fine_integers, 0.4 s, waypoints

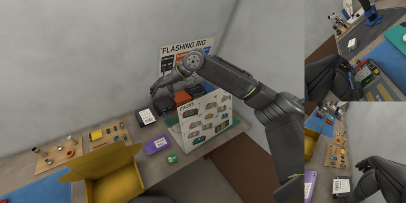R 508 -56 1096, 0 0 -100, 17 99 0, 81, tips 13 -10 103, 18 89 104, 3 90 105, -11 90 102, -24 88 86. L -61 739 790, 7 1 -100, 41 -91 2, 9, tips 14 -23 91, 15 -53 92, 5 -38 54, -8 -35 48, -18 -35 44. Base. Camera 132 0 1457, 69 -1 -72, -2 -100 0
50810,-5591,109550,2671,31285,-25,8060,1255,-1042,10327,1771,8905,10425,333,8966,10526,-1052,8997,10216,-2364,8789,8573,-6052,73900,79008,30616,6570,1140,919,1396,-2333,9093,1488,-5269,9170,511,-3755,5390,-791,-3480,4845,-1801,-3489,4354,0,0,0

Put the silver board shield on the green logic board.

50823,-5596,109544,2670,31284,-9,8060,1252,-1034,10330,1776,8898,10428,330,8961,10529,-1056,8989,10218,-2366,8784,8576,-6069,73883,78646,30620,6570,1139,0,1423,-2722,8914,1495,-4907,9037,511,-3757,5382,-797,-3491,4840,-1779,-3493,4340,2,9,-5
